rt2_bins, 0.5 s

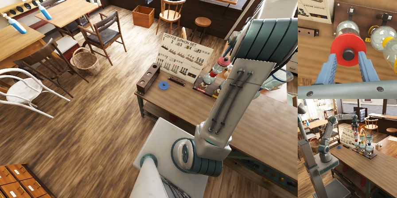R 651 33 1111, 2 0 -100, 26 -97 1, 36. Base. Camera -22 183 1521, 39 23 -89, 52 -86 0

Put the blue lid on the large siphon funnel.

0 99 179 116 130 122 128 157 128 128 128
